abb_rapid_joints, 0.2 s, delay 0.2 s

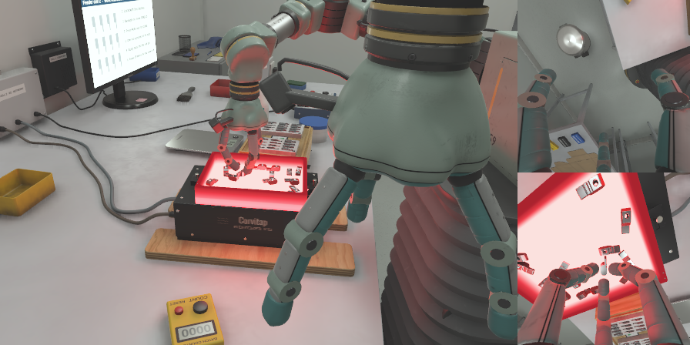R joints 108 29 -115 91 -100 89 -88, 539 -159 143, 0 0 -100, 47 -88 0, 18, tips 0 -17 147, 15 9 147, -15 9 146. L joints 135 65 -110 105 -117 135 -100, 399 390 326, 0 0 -100, 0 -100 0, 142, tips 0 82 147, 71 -41 147, -71 -41 147. Torso joints 311. Base. Camera 477 626 517, 4 -89 -45, -100 -5 2
T_ROB_R: MoveAbsJ [108.3,28.5,-114.9,90.6,-99.9,88.9,-88.1], vmax, fine, tool0;
T_ROB_R: g_MoveTo 18.3;
T_ROB_R: Set_thumb [0.0,-16.9,146.9];
T_ROB_R: Set_index [14.6,8.6,146.8];
T_ROB_R: Set_middle [-15.1,8.9,146.1];
T_ROB_L: MoveAbsJ [135.5,65.1,-110.1,104.8,-116.7,134.6,-100.4], vmax, fine, tool0;
T_ROB_L: g_MoveTo 142.1;
T_ROB_L: Set_thumb [0.0,82.0,146.6];
T_ROB_L: Set_index [71.1,-41.1,146.5];
T_ROB_L: Set_middle [-71.1,-41.0,146.5];
Set_torso [310.9];
Set_base [0.0,0.0,0.0];

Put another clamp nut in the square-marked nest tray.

T_ROB_R: MoveAbsJ [108.0,28.5,-114.9,90.5,-100.0,88.7,-88.0], vmax, fine, tool0;
T_ROB_R: g_MoveTo 1.4;
T_ROB_R: Set_thumb [0.0,-6.6,147.0];
T_ROB_R: Set_index [6.6,3.9,147.0];
T_ROB_R: Set_middle [-8.1,4.6,147.0];
Set_base [0.1,0.0,0.0];
